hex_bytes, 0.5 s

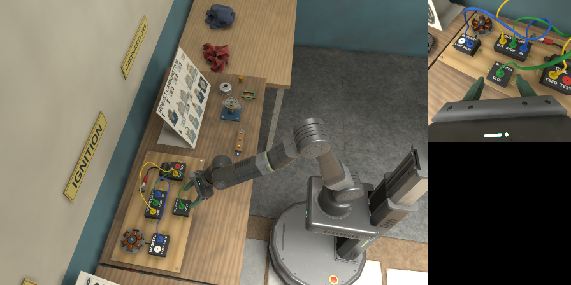R -137 1311 575, -61 76 -22, -34 -1 94, 70. Base. Camera 1420, -2 84 54, 100 3 0

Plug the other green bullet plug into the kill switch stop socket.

7538072E080DA027FC5D6800800800
